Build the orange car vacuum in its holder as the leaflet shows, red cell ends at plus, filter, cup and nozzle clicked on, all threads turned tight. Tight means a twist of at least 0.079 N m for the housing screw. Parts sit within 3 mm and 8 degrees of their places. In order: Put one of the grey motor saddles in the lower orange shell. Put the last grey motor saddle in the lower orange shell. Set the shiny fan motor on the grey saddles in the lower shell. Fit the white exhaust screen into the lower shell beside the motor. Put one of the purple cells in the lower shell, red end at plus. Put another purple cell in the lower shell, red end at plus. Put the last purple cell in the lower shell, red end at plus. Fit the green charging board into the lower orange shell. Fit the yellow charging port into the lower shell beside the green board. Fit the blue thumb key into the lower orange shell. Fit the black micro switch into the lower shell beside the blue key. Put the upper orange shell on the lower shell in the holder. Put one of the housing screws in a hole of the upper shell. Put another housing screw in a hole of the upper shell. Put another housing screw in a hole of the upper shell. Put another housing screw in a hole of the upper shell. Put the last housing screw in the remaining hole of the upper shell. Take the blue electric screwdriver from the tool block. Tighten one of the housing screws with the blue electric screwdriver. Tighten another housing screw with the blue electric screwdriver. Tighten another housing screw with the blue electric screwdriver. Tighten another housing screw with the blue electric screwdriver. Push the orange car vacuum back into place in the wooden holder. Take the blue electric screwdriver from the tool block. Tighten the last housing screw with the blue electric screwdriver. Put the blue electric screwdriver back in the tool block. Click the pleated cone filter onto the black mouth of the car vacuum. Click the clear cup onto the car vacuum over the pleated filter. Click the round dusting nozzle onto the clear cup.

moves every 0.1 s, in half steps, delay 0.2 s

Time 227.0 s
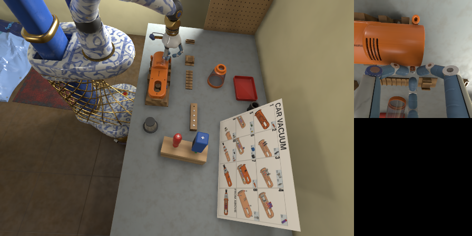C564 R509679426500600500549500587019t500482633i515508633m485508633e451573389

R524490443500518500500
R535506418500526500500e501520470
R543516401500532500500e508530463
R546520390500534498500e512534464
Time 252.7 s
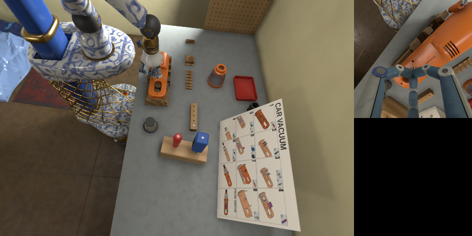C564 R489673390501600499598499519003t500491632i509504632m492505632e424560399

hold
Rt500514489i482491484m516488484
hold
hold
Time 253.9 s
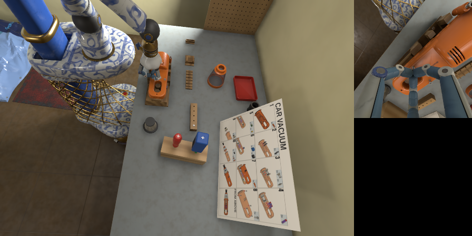C564 R488676391500600500598500519003t500491632i509504632m492505632e425561397

hold
hold
R500500500
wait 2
R502504502
R502508504
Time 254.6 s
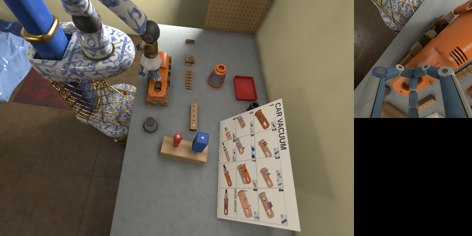C564 R488678390500600500598500519003t500491633i509504632m492505632e426562396

R502510502
R502510500
hold
hold
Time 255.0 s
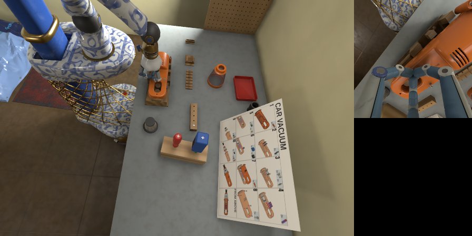C564 R488679391500600500598500519003t500491632i509504632m492505632e427562395

hold
Rt500508494i490495492m508494493
Rt500501500i499500500m501500500
Rt500499500i501500500m499500500
R502500500t500498500i502501500m498501500
Rt500497500i503502500m497502500
Rt500497500i503502500m497502500
R500500500t500493500i505504500m494503500
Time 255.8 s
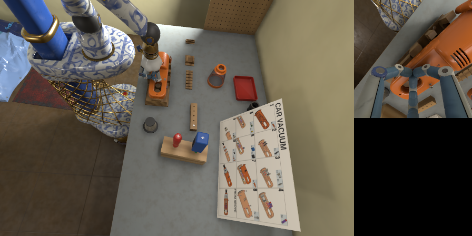C564 R488680391500600500598500519004t500489633i509504632m492505632e427563395

Rt500495500
hold
hold
R500496500
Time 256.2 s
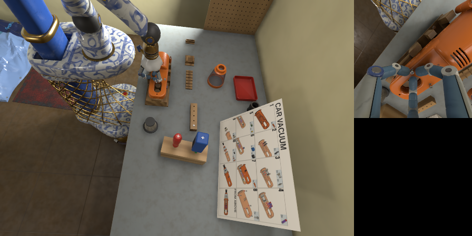C564 R488680391500600500598500519016t500483633i514507632m487508632e428563395

R500492500
R504484498
R509476491500502500500
R523476475500506500500
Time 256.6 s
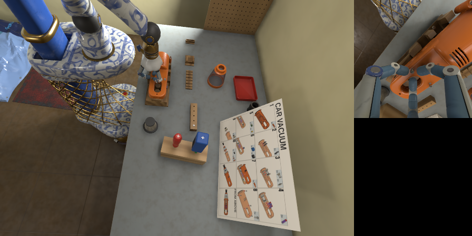C564 R488679391500600500598500519019t500482633i515508633m485508632e427562395

R543486457500512500500
R563496437500516500500
R578504423500520498500e547548434
R585508414498522498500e555556435
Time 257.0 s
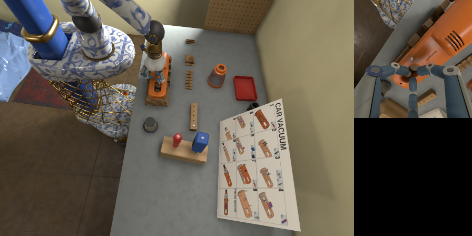C564 R494675386500600500599500514019t500482633i515509633m485508632e428564393

R587510412498522498500e562560445
R589512414498522498500e565564454
R587516412498522498500e568570460
R582522408498516498500e569576466
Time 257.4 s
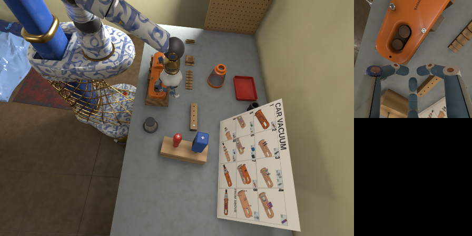C564 R512676368499600501600501498019t500482633i515509633m485508632e440576379

R580530406496512498500e571586470
R571538414496508498500
R556546427
R537546450
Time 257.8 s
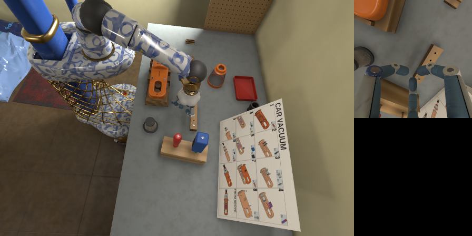C564 R530681349499600501599501485019t500482633i515509633m485508632e456593371

R519542472
R509530487
R506518495
R502512500
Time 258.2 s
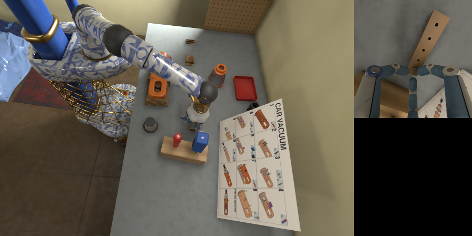C564 R538691337499600501599501483019t500482633i515509633m485508632e466609369

R500508500
R500508500
R500508500
R500506500
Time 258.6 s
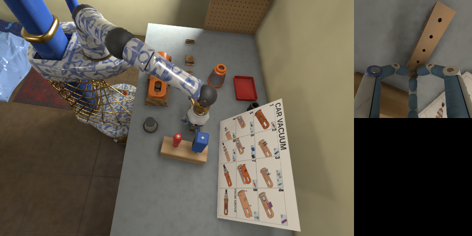C564 R539694337499600500599501484019t500482633i515509633m485508632e467610369

hold
hold
Rt500505500i496498500m504498500
hold
Rt500505500i496498500
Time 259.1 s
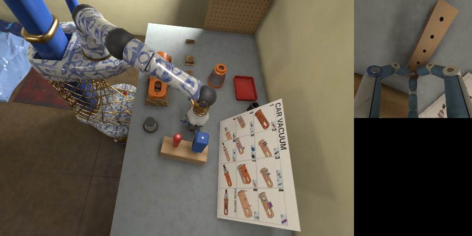C564 R539695337500600500599500484019t500482633i515509632m485508632e467611369

Rt500504500i496498500m504498500
Rt500504500i496498500m504498500
Rt500504500i496498500m504498500
Rt500504500i496498500m504498500
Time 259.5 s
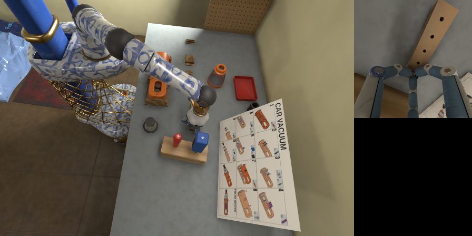C564 R539695337500600500599500484009t500488632i511506632m489506632e467611369

Rt500502498i496497497m504497497
Rm504497496
hold
R500500500t500502498i496498497m503498497
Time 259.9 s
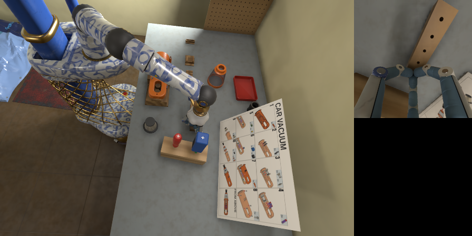C564 R539695337500600500599500484003t500491633i509505633m491505633e467611369

R500492500
R500484500
R500480500t500503498i495498497m505498497
R500478500t500504498i495498496
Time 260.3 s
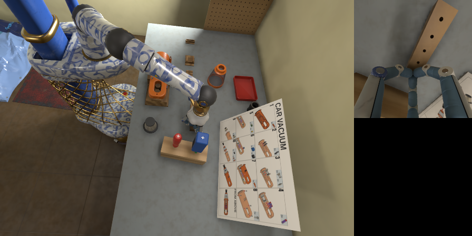C564 R539695337499600500599500484003t500490632i509505632m491504632e467611369

R500476500t500504497i494497495m506497496
R496470502t500505497i493496495m507497495
R492462505i493496494
R472458521t500506496i492496494m508496494
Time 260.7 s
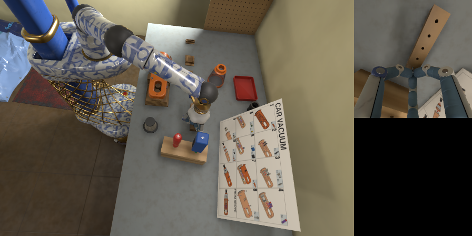C564 R539690337500600500599500484003t500491632i508505632m491505632e466608369

R441458545i491495493m509496493e432420502
R416462562i491495492e414408508
R407470569t500507495i490494492m510495492
R405474571
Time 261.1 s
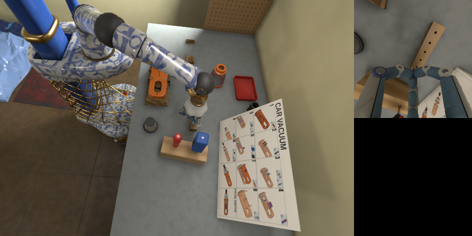C564 R532682341500600499599500484003t500491632i508505632m491505632e458597370

R405474569t500508494i489493491m512494491
R405474571i488493490m512494490
R407476571e430438556
R424488557t500510493i487492489m513493489e445456546
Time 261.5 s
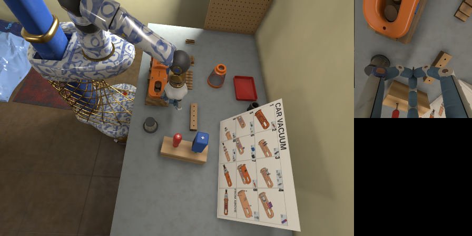C564 R512675356501600498599499484003t500491632i508505632m491505632e440577378

R452506536i486492488m514493489
R476514517t500510492i486492487m515492488
R491510507t500511492i485491487m515492487
R496504504t500511491i484491486m516492486
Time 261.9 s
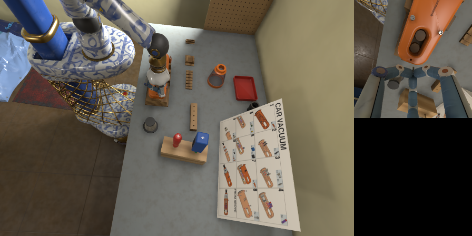C564 R496673368501600499599499484003t500491632i508505632m491505632e429567388

R498502502
Rt500512490i483490484m517491485
hold
hold
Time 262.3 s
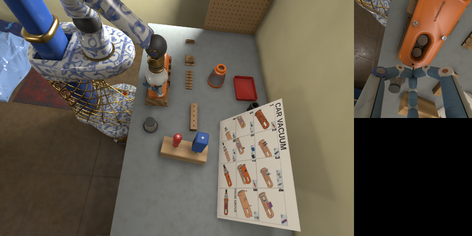C564 R495674369500600500599500484003t500491632i508505632m491505632e429567388

R498504504
R497508506
R498508504
R500506500
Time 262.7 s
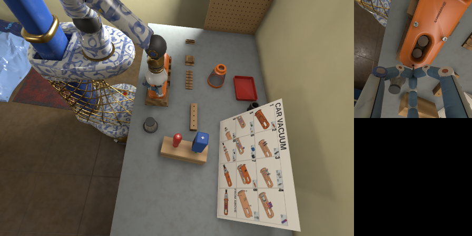C564 R494675370500600500599500484003t500491632i508505632m491505632e429567388

R500506498
R500506496
R500506498
R502506500
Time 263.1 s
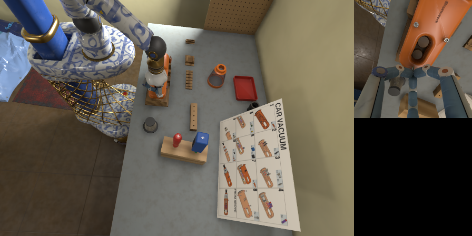C564 R494676369500600500599500484003t500491632i508505632m491505632e429567387

hold
hold
hold
R498504500
R498508500
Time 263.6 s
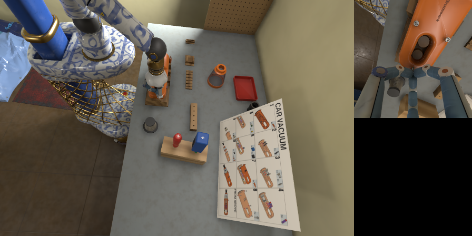C564 R494677369500600500599500484003t500491632i508505632m491505632e430568387

R500510500
R500510500
hold
hold
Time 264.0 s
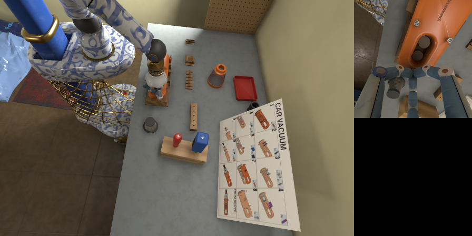C564 R494679369500600500599500484003t500491632i508505632m491505632e430568386

hold
Rt500507496i491494493m510495493
Rt500501500i499500500m501500500
Rt500499500i501500500m499500500
Rt500498500i502501500m498501500
Rt500497500i503501500m497501500
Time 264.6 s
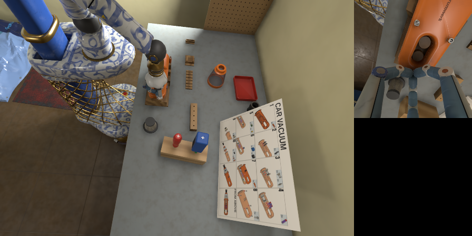C564 R494680369500600500599500484003t500491632i508505632m492505632e430568386

Rt500494500i505503500m495503500
Rt500494500i505503500m495503500
Rt500495500
hold
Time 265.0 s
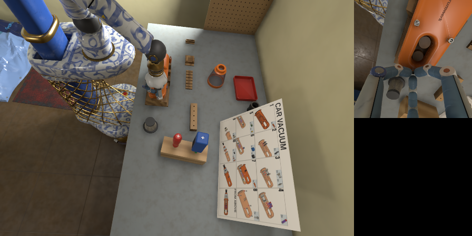C564 R494680369500600500599500484009t500488632i511506632m489506632e430568386

hold
R500498500
R500492500
R500480500
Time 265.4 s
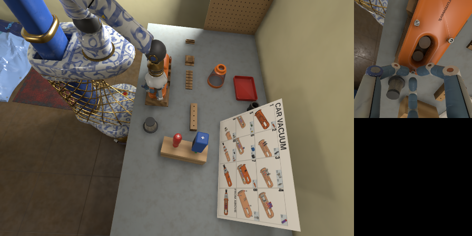C564 R494680369500600500599500484018t500483632i515508632m485508632e430568386

R500466500
R500460500
R500462500
R502474500
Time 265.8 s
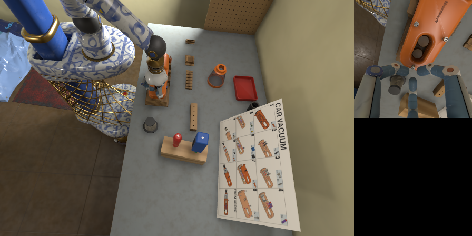C564 R494674369500600499599500484018t500483632i515508632m485508632e429567388

hold
R500498500
hold
hold
Rt500497503i503502503m498502503
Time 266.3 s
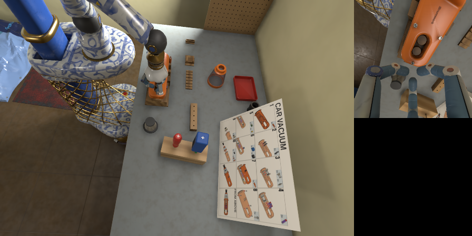C564 R494670369500600500599500484018t500483632i515508632m485508632e428565391

Rt500484511i514508511m486509511
Rt500461517i534520517m465520517
Rt500449512i548528512m452528512
Rt500453503i543525503m457525503
Rt500470497
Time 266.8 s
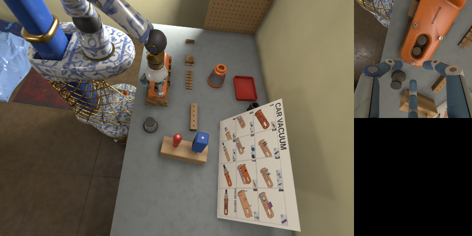C564 R494670369500600500599500484068t500457647i536521647m464521647e428565391

hold
hold
hold
B500498500
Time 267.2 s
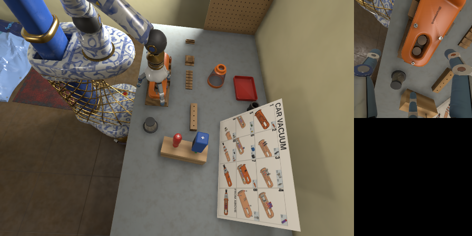C564 R494670369500600500599500484142t500418647i570540647m430541647e428565391

B500492500
B500482500
B500472500
B501464500
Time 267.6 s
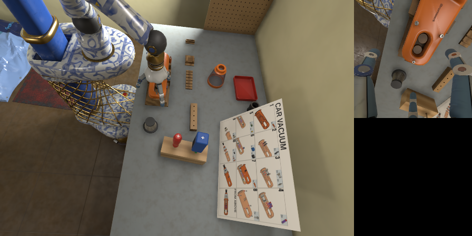C564 R494670367500600499599500484142t500418646i571541647m429541647e427565390

B501458500
B500453500
B500450499
B500449499
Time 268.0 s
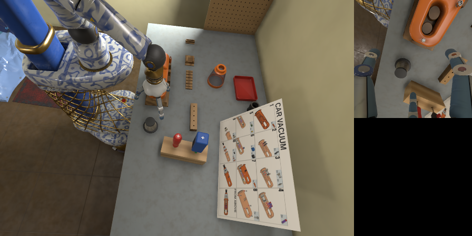C564 R494670350500600500599500484142t500418646i571541647m429541647e427565375

B501450500
B501453500
B500458500
B500465500
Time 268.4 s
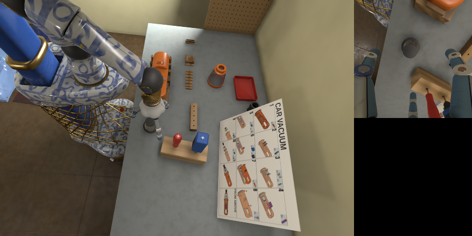C564 R493670328500600500599500484142t500418646i571541647m429541647e426565353

B500472500
B500481500
B500491500
hold
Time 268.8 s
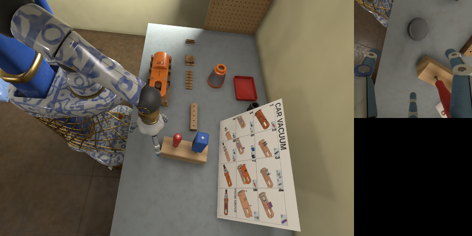C564 R492670314500600500599500484142t500418646i571541647m429541647e426565337

hold
hold
hold
hold
